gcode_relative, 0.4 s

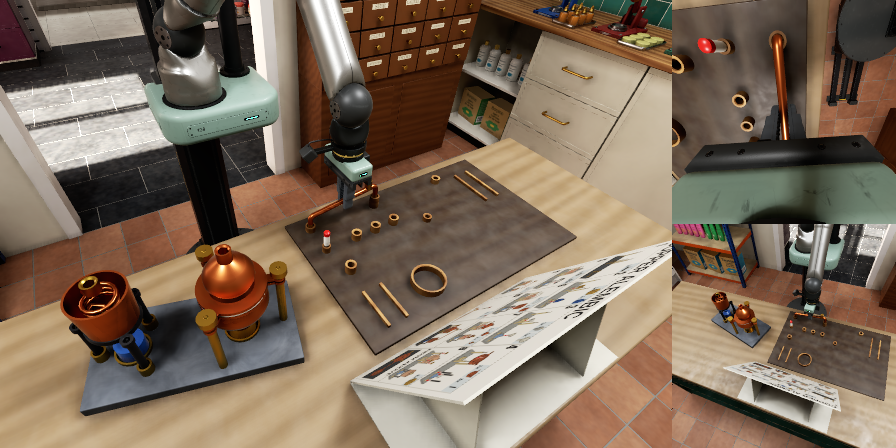R 530 176 57, 0 0 -100, -100 -1 0, 11. Base. Camera 1053 -181 588, -61 39 -69, 51 86 4

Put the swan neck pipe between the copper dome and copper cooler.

G91 G1 X1.3 Y-2.1 Z32.5 A0.0 B0.0 C0.0 S0.0
